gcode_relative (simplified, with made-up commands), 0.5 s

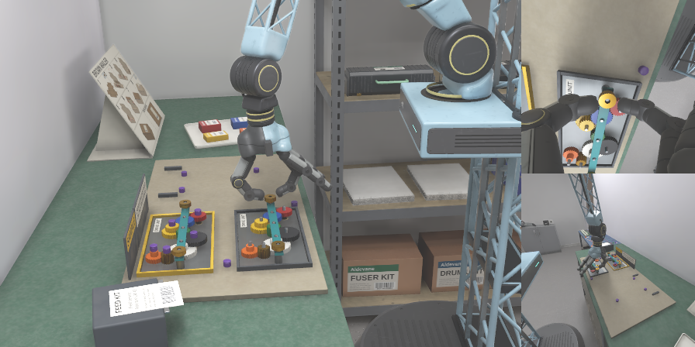R 497 210 60, -8 -2 -100, -96 -25 9, 25, tips 0 -26 158, 30 125 157, 0 23 160, -30 125 157. Base. Camera 407 1512 639, 8 -92 -37, -100 -7 -3

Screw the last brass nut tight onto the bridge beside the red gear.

G91 G1 X-0.1 Y0.5 Z-0.5 A0.0 B0.0 C-13.6 S15.6
M100 (thumb) 0.0 2.1 0.0
M100 (middle) 0.0 -7.4 0.1
